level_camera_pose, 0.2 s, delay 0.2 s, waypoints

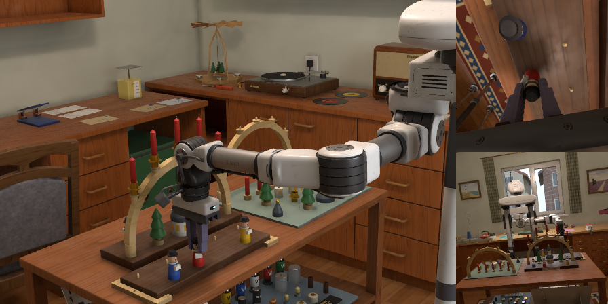R -88 631 1399, 1 100 0, -72 0 69, 23. Base. Camera 706, -1 28 96, 100 3 0
R478658600501600500428500569023 B500500500

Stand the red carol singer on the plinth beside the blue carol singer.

R478658600501600500427501569039 B499500500
